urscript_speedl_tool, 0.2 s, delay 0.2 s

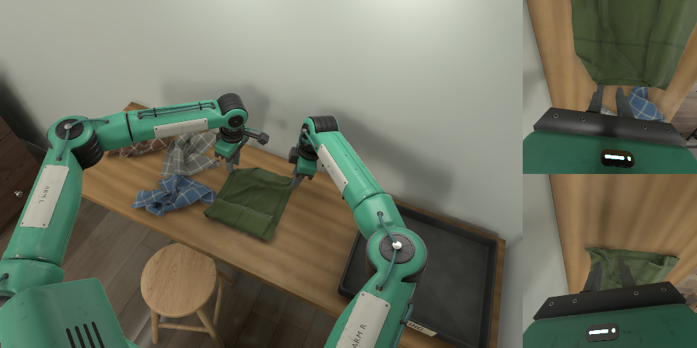R 104 850 618, -21 98 2, -8 0 -100, 31. L -84 849 665, -5 100 -6, -49 -7 -87, 24. Base. Camera 927, 0 80 60, 100 0 0

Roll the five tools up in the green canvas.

speedl(in_tool([0.014, -0.038, 0.009, 0.13, -0.06, 0.40]), a=5) # right
rq_move(176) # right
speedl(in_tool([-0.002, -0.030, 0.018, 0.12, -0.05, 0.63]), a=5) # left
rq_move(193) # left
set_base([0.000, 0.000, 0.00])
